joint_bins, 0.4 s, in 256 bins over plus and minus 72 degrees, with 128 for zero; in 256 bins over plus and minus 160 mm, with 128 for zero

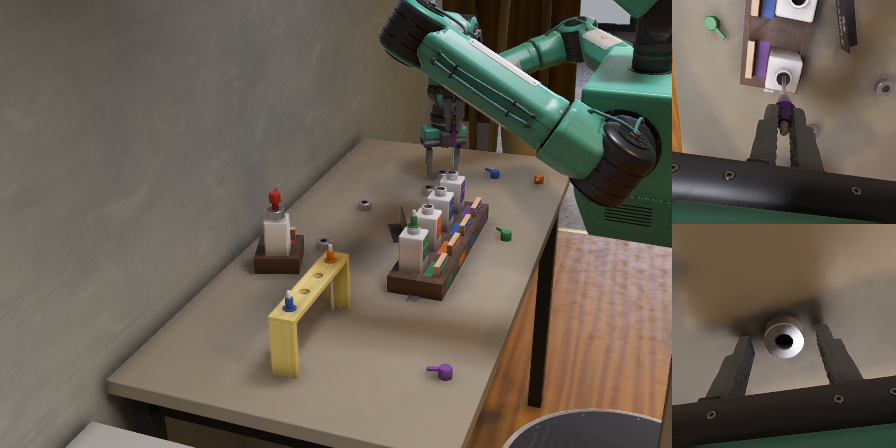R joints 94 60 -110 100 -91 73 -84, 574 -373 24, 0 0 -100, -83 -56 0, 57. L joints 120 2 -103 96 -61 77 1, 462 -115 242, 1 0 -100, 100 7 1, 11. Torso joints 573. Base. Camera -104 1645 867, 40 -81 -43, -90 -43 -3

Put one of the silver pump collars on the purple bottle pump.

126 127 128 127 128 127 128 34 122 126 122 131 121 120 131 1 129 128 128 128
